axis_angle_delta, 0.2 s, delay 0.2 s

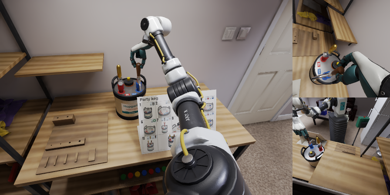R 467 -636 356, -1 0 -100, 100 10 -1, 22, tips 16 30 125, 24 66 126, 6 68 126, -10 41 66, -21 39 60. Base. Head -56 38. Camera 52 -79 699, 42 -65 -63, -83 -56 2

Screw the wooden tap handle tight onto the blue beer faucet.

position: 0.0 0.1 0.0; rotation: -0.02 0.00 -1.00 12.6; gripper: 0.6; thumb: -0.1 0.7 -0.3; index: -0.1 -0.5 -0.2; middle: 0.0 -0.7 -0.2; ring: 0.0 0.0 -0.3; little: 0.1 0.0 -0.3
base: 0.0 0.0 0.0
